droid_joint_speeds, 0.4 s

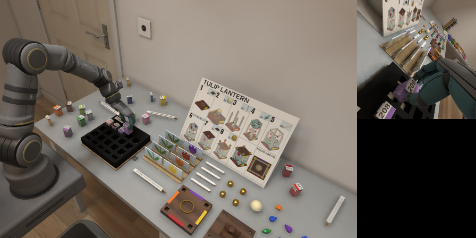R joints -21 24 -11 111 -38 59 124, 447 -30 913, 0 0 -100, 1 -100 0, 22, tips 13 21 104, 18 55 105, 3 55 105. Torso joints 548. Base. Camera -59 -657 1627, 62 44 -65, 62 -79 5

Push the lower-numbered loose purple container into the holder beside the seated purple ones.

[0.01, 0.12, 0.00, 0.00, -0.02, -0.09, 0.01, 0.91, 0.000, 0.000, 0.000, 0.000, 0.000, 0.000, 0.000, 0.000, 0.000, 0.000, 0.000, 0.000, 0.000]
